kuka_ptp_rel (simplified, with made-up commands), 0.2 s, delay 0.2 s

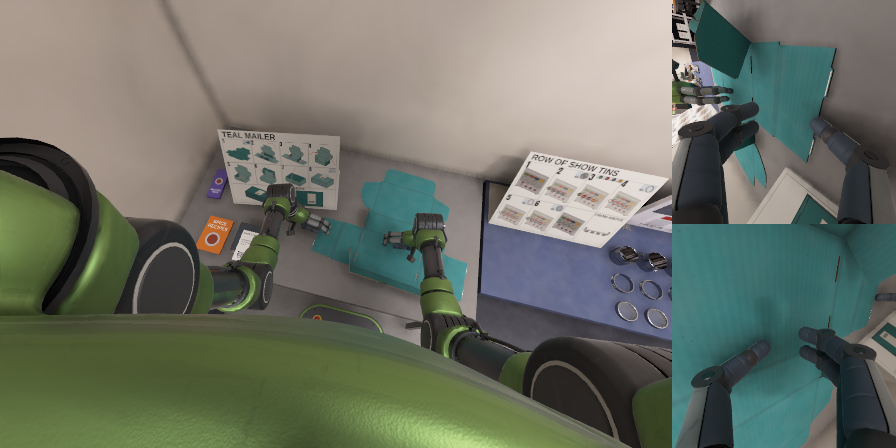R joints -7 3 70 -6 -73 -82, 451 -108 30, 0 56 -83, -1 83 56, 31, tips 0 -23 144, 12 24 147, -12 24 147. L joints 9 4 66 10 -73 -108, 437 160 42, -7 -76 -65, 6 65 -76, 56, tips 0 38 145, 12 -35 146, -12 -35 146. Torso joints 821. Base. Camera 84 17 1002, 38 9 -92, 24 -97 0

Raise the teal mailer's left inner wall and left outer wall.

R: PTP_REL {A1 0.04, A2 0.03, A3 -0.06, A4 0.02, A5 0.03, A6 -0.04}
R: GRIP(62.1)
L: PTP_REL {A1 -1.45, A2 -1.48, A3 5.11, A4 -0.08, A5 -3.33, A6 2.06}
L: GRIP(46.9)
L: SET_thumb({thumb_x 0.0, thumb_y -1.3, thumb_z -0.2})
